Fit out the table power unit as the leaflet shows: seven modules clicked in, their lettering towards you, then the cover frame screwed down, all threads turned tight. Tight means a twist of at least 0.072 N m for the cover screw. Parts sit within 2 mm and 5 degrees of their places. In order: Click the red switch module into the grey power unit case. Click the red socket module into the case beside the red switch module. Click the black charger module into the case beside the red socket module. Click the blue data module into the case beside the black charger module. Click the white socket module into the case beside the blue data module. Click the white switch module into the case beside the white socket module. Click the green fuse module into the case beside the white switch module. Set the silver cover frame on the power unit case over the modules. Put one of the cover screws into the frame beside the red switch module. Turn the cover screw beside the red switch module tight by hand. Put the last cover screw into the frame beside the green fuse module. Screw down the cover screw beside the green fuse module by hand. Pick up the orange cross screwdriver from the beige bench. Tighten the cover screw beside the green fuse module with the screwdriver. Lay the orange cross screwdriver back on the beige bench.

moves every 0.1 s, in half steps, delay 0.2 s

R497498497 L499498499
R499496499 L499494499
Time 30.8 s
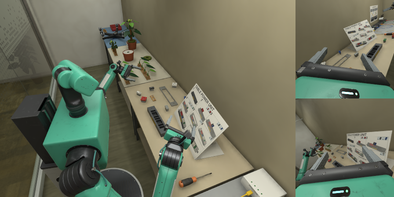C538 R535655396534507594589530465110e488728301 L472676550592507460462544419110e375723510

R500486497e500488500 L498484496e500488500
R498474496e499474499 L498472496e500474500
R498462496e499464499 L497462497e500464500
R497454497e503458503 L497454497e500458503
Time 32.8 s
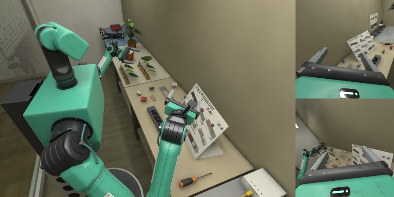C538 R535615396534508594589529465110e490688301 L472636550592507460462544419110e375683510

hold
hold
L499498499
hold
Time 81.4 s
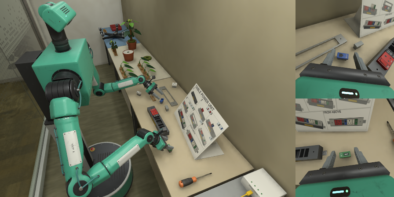C538 R523720412565571528539500408060e418680334 L519719531573557464456500410059e387706546

L508516497
L510524497
L510530497500500498500
L506528497
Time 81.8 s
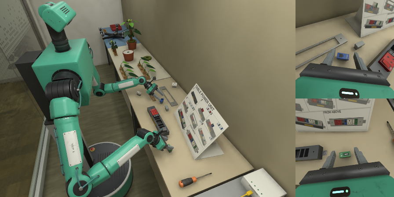C538 R523720412565571528539500408060e418680334 L521722530574558464457500410059e388706545

L502522498
L498512500
hold
L498498502
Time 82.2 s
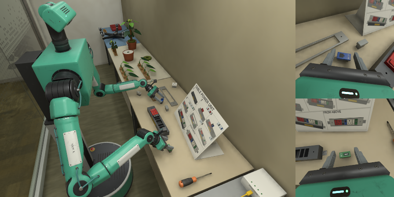C538 R523720412565571528539500408060e418680334 L522727529574557464457500410059e388706544

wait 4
L498498502
hold
hold
hold
L498498502500500500460
L498498502500500500460
L500498502500500500460
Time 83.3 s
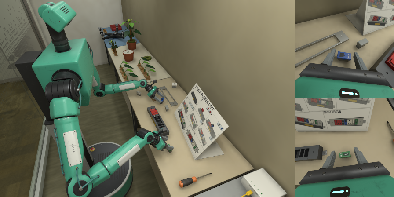C538 R523720412565571528539500408060e418680334 L522727530574557465457500410058e388706544

L500498500500500500490
L498488500500500500490
L498468500500500500490
L496446496500502500500
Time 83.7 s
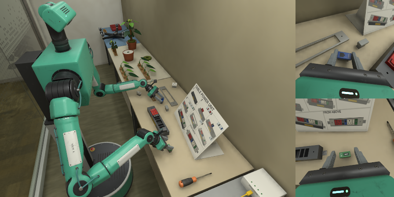C538 R523720412565571528539500408060e418680334 L522727530574557465457500410043e388706544

L496424483500506500500
L491428455500518500500
L481456416500534500500e520494518
L473482389498546500500e520494516
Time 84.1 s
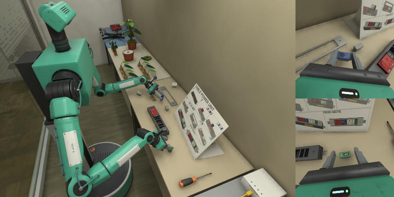C538 R523720412565571528539500408060e418680334 L522714527573557462454500411043e391706545

L470494380498550500500e525494507
L470498378498550500500e534494502
L468502380498550500500
L470502386498548500500
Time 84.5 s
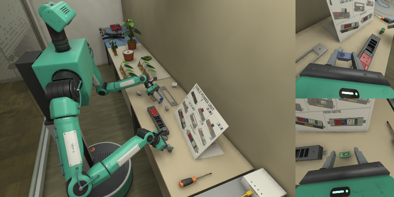C538 R523719412565571528539500408060e418680334 L516711503556558441427500432043e396704547

L471502392498546500500
L475508413500538500500
L484518446500524500500
L491518473498512500500
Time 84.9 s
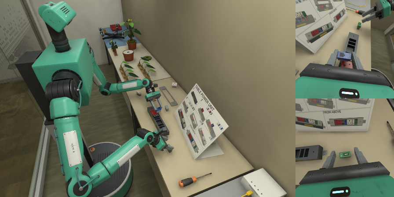C538 R523720412565571528539500408060e418680334 L510712478533557425408500461043e405703543

L495508491
hold
hold
hold
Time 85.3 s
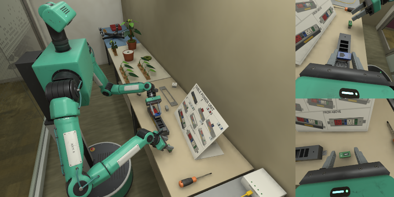C538 R523720412565571528539500408060e418680334 L508715473526557422405500468043e406703542

L500500502
L502502502
L502506500
L500508500
L498510502
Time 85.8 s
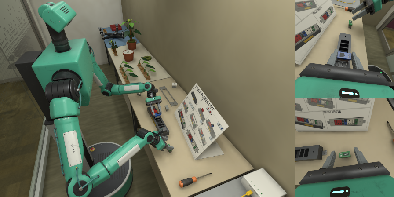C538 R523720412565571528539500408060e418680334 L509716473526557422405500468043e406703542

L498510502
L498510502
L498508502
L498508502
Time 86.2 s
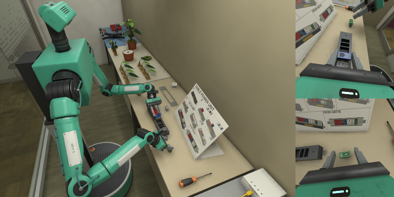C538 R523720412565571528539500408060e418680334 L509718473526557422405500468043e406704541

L498510502
L498516502
L498520502
L498524502
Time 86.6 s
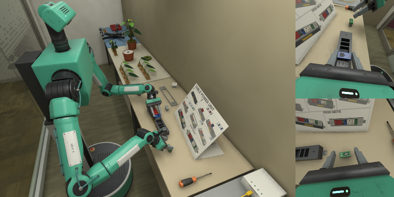C538 R523719412565570528539500408060e418680334 L509719473527556422405501468043e405704541

L500500502500500500500
L500500502502500502500
hold
hold
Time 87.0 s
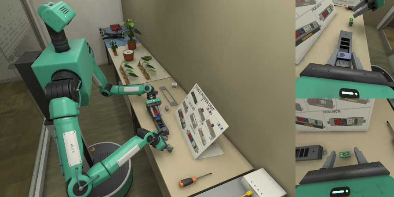C538 R523720412565571528539500408060e418680334 L509720473526557422405500468043e405704541

hold
hold
L500498502500500500500
L500500502500498502500
L500504502
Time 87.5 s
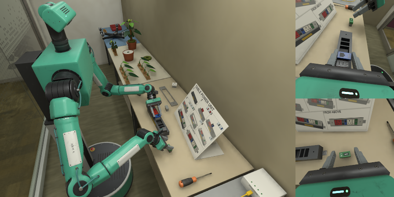C538 R523720412565571528539500408060e418680334 L509719473526557422405501468043e405704541

L498506502
L498506502
hold
hold
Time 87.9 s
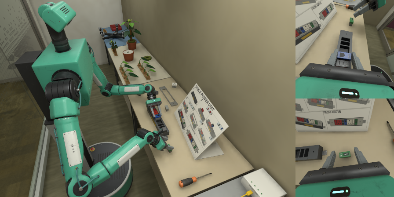C538 R523720412565571528539500408060e418680334 L509720473526557422405500468043e405704541

L500504500
hold
L498504502
hold
L500504500
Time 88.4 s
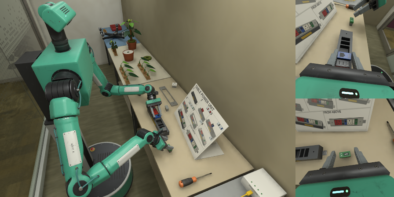C538 R523720412565571528539500408060e418680334 L509721473527557422405500468043e405704541

L500504500
L498506500
hold
L498504500500502500500
hold
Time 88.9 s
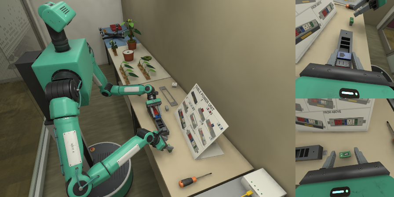C538 R523720412565571528539500408060e418680334 L509721473527557422405500468043e405704541

L498502502500502498500
L498504502
L498506502498500498500
L498506500498500498500
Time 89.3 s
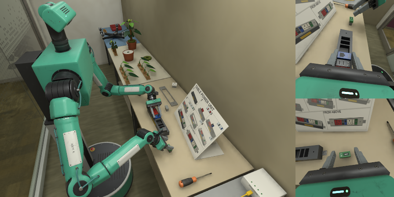C538 R523719412565571528539500408060e418680334 L509721473526557422405501469043e405704541

L498508500498500498500
L498508500498500498500
L498510500498500498500
L498514500498500498500
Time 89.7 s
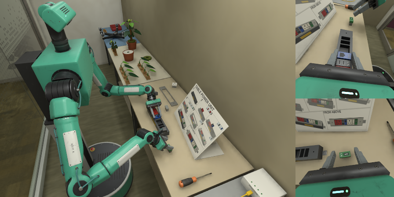C538 R523719412565571528539500408060e418680334 L509722473527555421405501468043e404704541

L498516500
hold
L498518500498500500500
hold
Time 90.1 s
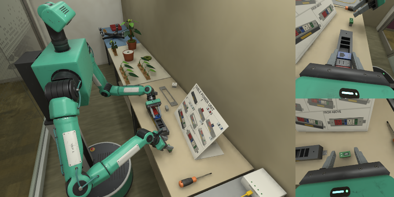C538 R523719412565570528539500408060e418680334 L509722473528554420405502468043e403704541

L496518500
L496518500500500500500
L500500502
hold
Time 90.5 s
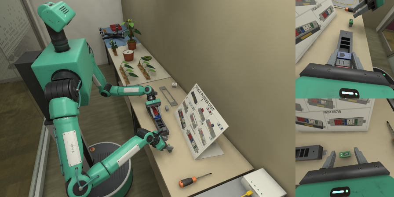C538 R523720412565571528539500408060e418680334 L509722473528552419405502468043e403704541

hold
hold
hold
hold
L500504502502500500500
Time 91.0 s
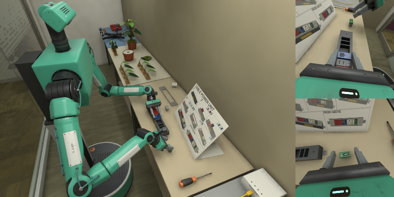C538 R523719412565571528539500408060e418680334 L509722473528552420405501468043e403704541

L500510502
L500514502504500500500
L498520502506500503500
L498524504506500503500
L498526504506500503500
L498526504506500503500
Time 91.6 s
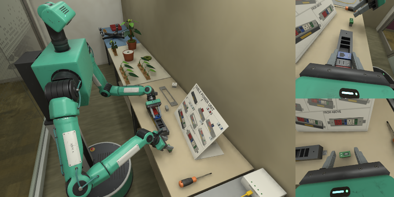C538 R523719411565570528539500408060e418680334 L509723473528554420405501468043e404704541

L498524504
L498530504
L498534504
L502500502500500500500
